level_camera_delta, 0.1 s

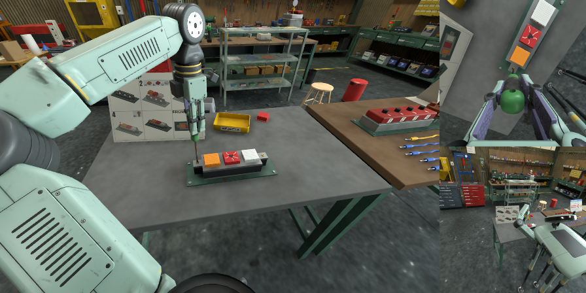R -79 277 434, -1 100 0, 59 1 -80, 31. Base. Head -7 40. Camera 496, 0 64 77, 100 0 0

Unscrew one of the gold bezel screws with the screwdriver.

R499503501501436500496
